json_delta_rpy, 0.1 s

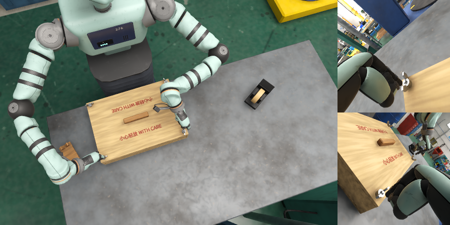R 532 -216 973, -1 11 -99, -21 97 11, 0, tips 18 37 68, 15 40 105, 5 37 62. L 509 180 974, 11 3 -99, -93 -35 -11, 0, tips 17 -36 68, 15 -37 104, 5 -37 62. Base. Camera 766 16 2091, -29 11 -95, 31 95 1

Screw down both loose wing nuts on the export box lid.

{"right": {"position": {"x": -1.0, "y": 1.7, "z": 1.2}, "rotation": {"roll": -0.7, "pitch": -0.2, "yaw": 4.1}}, "left": {"position": {"x": 0.8, "y": 0.9, "z": 1.2}, "rotation": {"roll": 0.1, "pitch": 1.0, "yaw": 1.4}}}
